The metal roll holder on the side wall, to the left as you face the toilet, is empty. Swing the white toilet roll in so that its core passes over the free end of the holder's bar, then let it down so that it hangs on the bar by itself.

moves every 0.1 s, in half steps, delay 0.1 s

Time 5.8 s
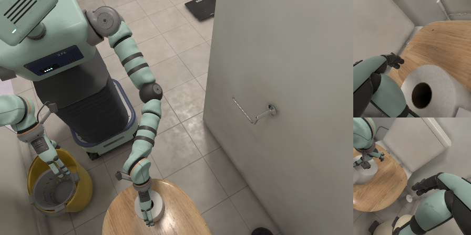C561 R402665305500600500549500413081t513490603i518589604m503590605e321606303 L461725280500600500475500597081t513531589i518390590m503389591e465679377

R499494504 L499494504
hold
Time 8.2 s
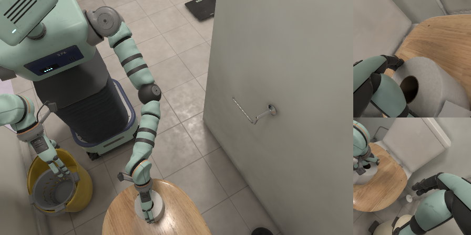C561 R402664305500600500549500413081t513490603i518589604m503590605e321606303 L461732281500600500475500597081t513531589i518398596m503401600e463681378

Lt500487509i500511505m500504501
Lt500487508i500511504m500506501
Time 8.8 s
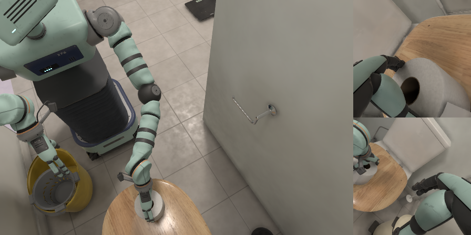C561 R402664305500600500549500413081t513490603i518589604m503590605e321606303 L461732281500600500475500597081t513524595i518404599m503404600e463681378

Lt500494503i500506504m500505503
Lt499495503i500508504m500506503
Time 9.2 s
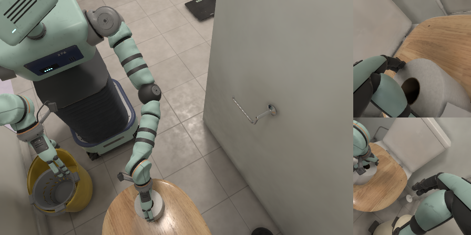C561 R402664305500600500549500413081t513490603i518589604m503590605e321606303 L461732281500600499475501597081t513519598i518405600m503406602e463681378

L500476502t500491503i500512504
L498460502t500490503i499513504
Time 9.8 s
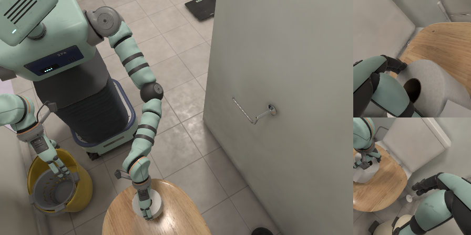C561 R402664305500600500549500413081t513490603i518589604m503590605e321605303 L461723281500600500475500597081t514515600i518409603m503409605e466679378

hold
L507484517498498500500e517498511
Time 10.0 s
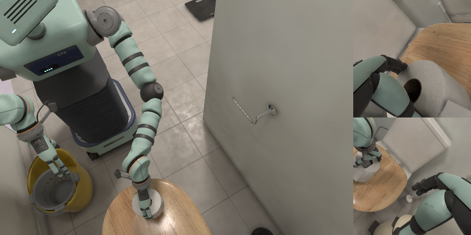C561 R402664305500600500549500413081t513490603i518589604m503590605e321606303 L461723281500600500475500597081t513515601i518409603m503410605e466679378

L516470537496498499500t499491502i499514503m500507501
L527464557488498498500
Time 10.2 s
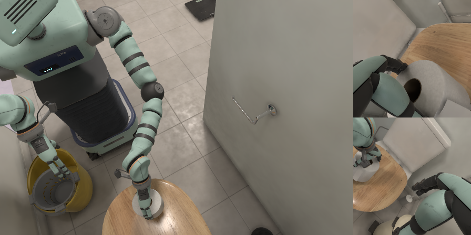C561 R402665305500600500549500413081t513490603i518589604m503590605e321606303 L462722282500600499474501597081t513513601i518409603m504410605e468679379

L537462575483496495500
L541462587479496495500
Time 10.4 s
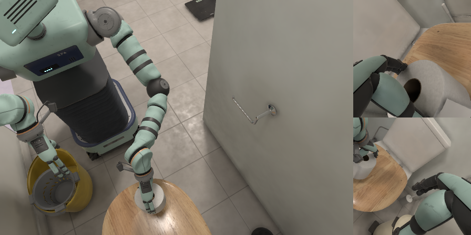C561 R402664305500600500549500413081t513490603i518589604m503590605e321606303 L465718288501600495474505596081t513513601i518411603m503410605e473681386

L542464592475496494500
L540468595471494491500
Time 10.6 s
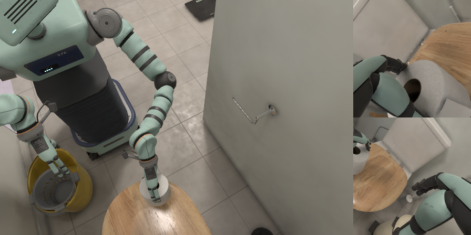C561 R403664305500600500549500413081t513490603i518589604m503590605e321606303 L469714297504599487472514595081t513513601i518411603m503411605e480684397

L539472599469494489500
L537474599469494489500
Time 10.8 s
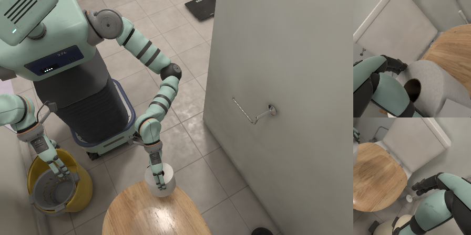C561 R403664305500600500549500413081t513490603i518589604m503590605e321606303 L474710307507597476471525592081t513513601i518411603m503411605e484686410

L535476599467494489500t498494501m500507501
L533478598465494488500
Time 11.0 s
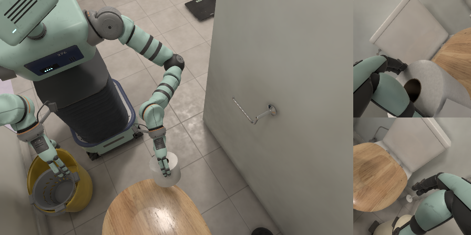C561 R403664305500600500549500413081t513490603i518589604m503590605e321606303 L478708317512593465470537588081t513513601i518412603m503411605e487688424

L534480594465494488500
L532482592468494487500
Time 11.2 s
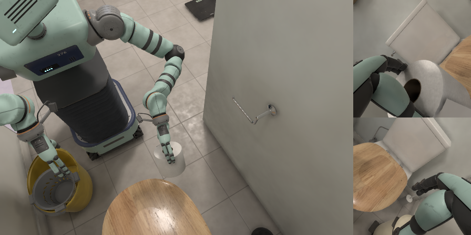C561 R403664305500600500549500413081t513490603i518589604m503590605e321606303 L482705328516587453470550582081t513513601i518412603m503411605e486689439

L532484592468494487500
L532486590466494486500
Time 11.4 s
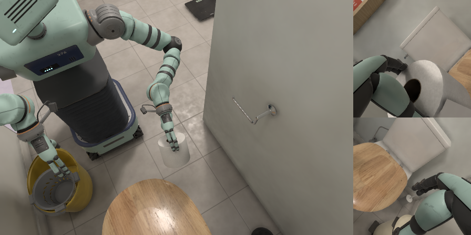C561 R403664305500600500549500413081t513490603i518589604m503590605e321606303 L486703337521580443471561574081t513513601i518412603m503411605e482690453

L532488590466492484500
L534488590466492484500
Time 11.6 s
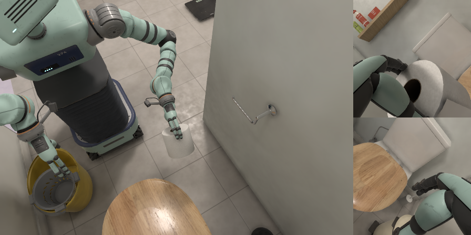C561 R403664305500600500549500413081t513490603i518589604m503590605e321606303 L489701347526570434473571565081t513513601i518412603m503411605e474692465

L536488591466494484500
L538490591468494485500
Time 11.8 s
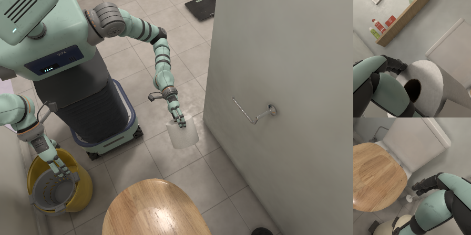C561 R403664305500600500549500413081t513490603i518589604m503590605e321606303 L493699356531560426476580555081t513513601i518412603m503411605e461696474

L540492593468492485500
L544494594468492485500
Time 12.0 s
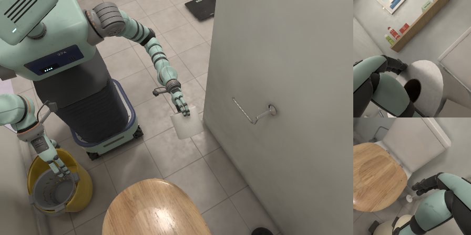C561 R403664305500600500549500413081t513490603i518589604m503590605e321606303 L498698366536549420479587544081t513513601i518412603m503411605e446701477

L548494593468492483500
L554494592470492483500
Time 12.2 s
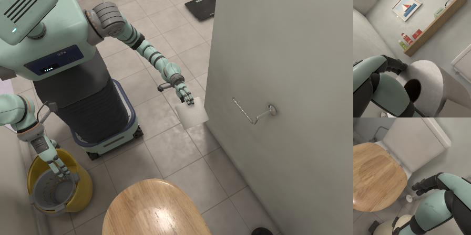C561 R403664305500600500549500413081t513490603i518589604m503590605e321606303 L502697376540537416484593533081t513513601i518412603m503411605e434705475

L561494589472492485500e490520462
L568494580472494487500
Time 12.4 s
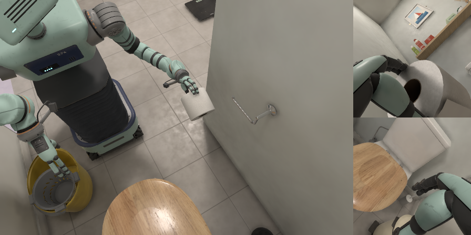C561 R403664305500600500549500413081t513490603i518589604m503590605e321606303 L508696386544525414489597522081t513513601i518412603m503411605e430707472

L574496572474494488500
L574496558480494489500
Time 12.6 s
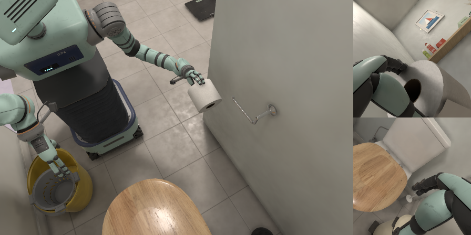C561 R403664305500600500549500413081t513490603i518589604m503590605e321606303 L516695394547513413494599512081t513513601i518412603m503411605e431709468

L570496544485496492500
L556496529
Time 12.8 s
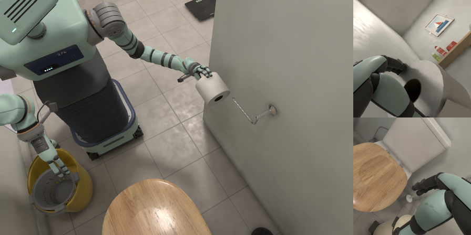C561 R403664305500600500549500413081t513490603i518589604m503590605e321606303 L524695401548504413498600504081t513513601i518412603m503411605e437710466

L538496516496498499500
L517496507498498500500
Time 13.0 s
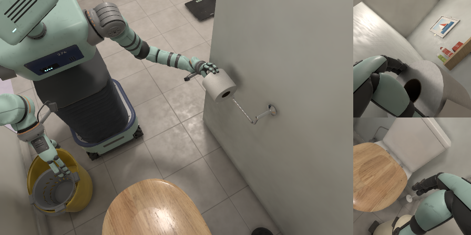C561 R403664305500600500549500413081t513490603i518589604m503590605e321606303 L531695404549501413500600501081t513513601i518412603m503411605e443709465

hold
hold
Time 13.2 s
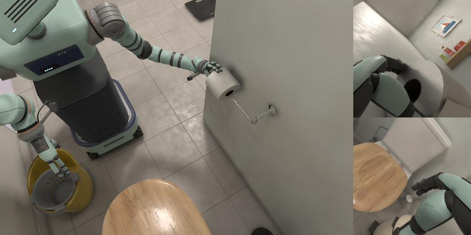C561 R403664305500600500549500413081t513490603i518589604m503590605e321606303 L533694405549500413500600500081t513513601i518412603m503411605e445709464

hold
hold
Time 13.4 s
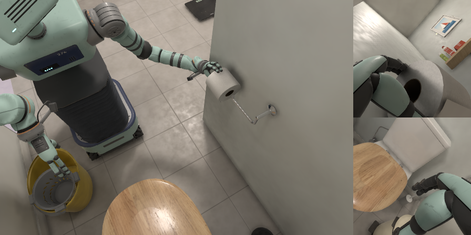C561 R403664305500600500549500413081t513490603i518589604m503590605e321606303 L533695405549500413500600500081t513513601i518412603m503411605e445709464

hold
hold
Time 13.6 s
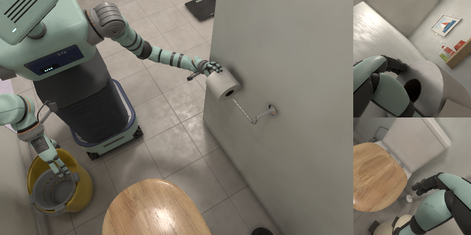C561 R403664305500600500549500413081t513490603i518589604m503590605e321606303 L533695405549500413500600500081t513513601i518412603m503411605e445709464

Lt498495501i500512503
hold
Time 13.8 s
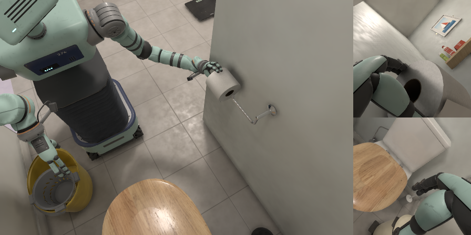C561 R403664305500600500549500413081t513490603i518589604m503590605e321606303 L533695405549500413500600500081t513513601i518412603m503411605e445709464

L498496500
hold
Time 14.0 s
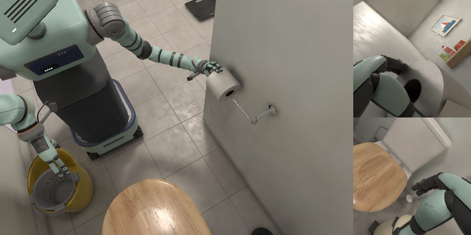C561 R403664305500600500549500413081t513490603i518589604m503590605e321606303 L533695405549500413500600500081t513514601i518413604m503412605e445709464

L498498500
L501502492498498498500
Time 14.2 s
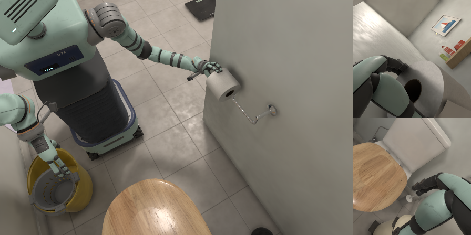C561 R403664305500600500549500413081t513490603i518589604m503590605e321606303 L533695405549500413500600500081t513514601i518413604m503412605e445709464

L505504481496498497500
L508502477496498497500
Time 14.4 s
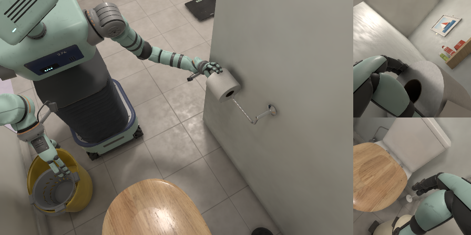C561 R403664305500600500549500413081t513490603i518589604m503590605e321606303 L533695404550499413500600499081t513514601i518413604m503412605e445709463

L510500477
L510498477498498500500
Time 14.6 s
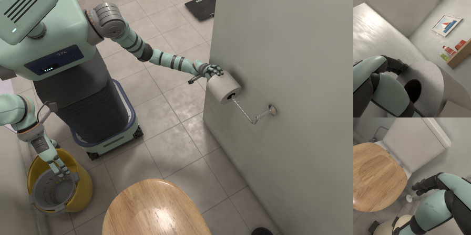C561 R403664305500600500549500413081t513490603i518589604m503590605e321606303 L535696401550498414501600498081t513514601i518413604m503412605e447710460

L512496474
L515498470
